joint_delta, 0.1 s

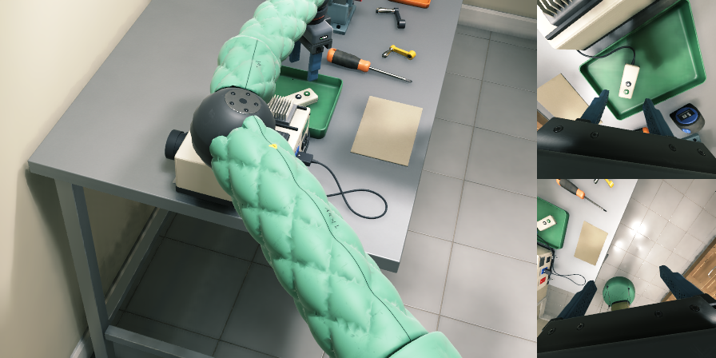R joints 117 48 -102 90 -73 97 -138, 832 -320 344, 0 0 -100, 0 -100 0, 110. L joints 97 12 -103 55 101 -84 140, 1011 4 112, 0 0 -100, 99 14 0, 60. Torso joints 618. Camera -82 588 1063, 62 -30 -72, -38 -92 5

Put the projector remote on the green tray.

R500499500499500500499500 L521499508507510477508500 T499
